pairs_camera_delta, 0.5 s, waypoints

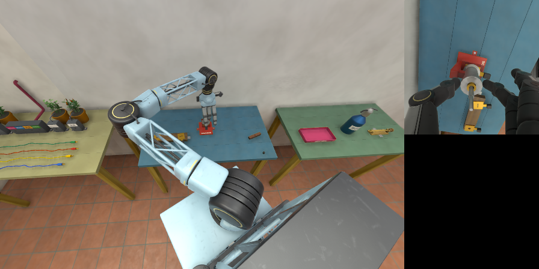R 30 -144 1057, 1 61 80, 25 77 -59, 48, tips 0 -37 176, 30 94 176, 0 35 178, -30 95 177. Camera 923, 0 -60 -80

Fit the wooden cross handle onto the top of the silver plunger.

position x=+0 y=-8 z=-12 rotation rx=+0.0 ry=+0.0 rz=+0.1 grip=-1 thumb thumb_x=+0 thumb_y=+2 thumb_z=+0 index index_x=+0 index_y=+30 index_z=-20 middle middle_x=+0 middle_y=-2 middle_z=+0 ring ring_x=+0 ring_y=+30 ring_z=-19
